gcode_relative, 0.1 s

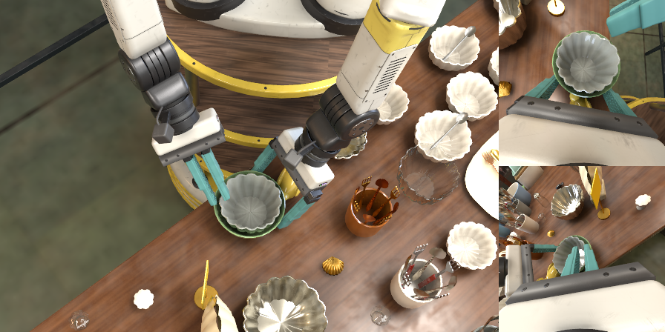R 512 -64 105, 51 46 -72, 39 -88 -28, 13. L 479 28 30, 27 -39 -88, -82 -57 0, 99. Camera 901 -15 1103, -41 0 -91, -9 99 4

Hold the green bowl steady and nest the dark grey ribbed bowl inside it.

T1 G91 G1 X-3.7 Y-6.7 Z19.5
T2 G91 G1 X0.0 Y0.0 Z0.0 A0.0 B0.0 C0.0 S98.8
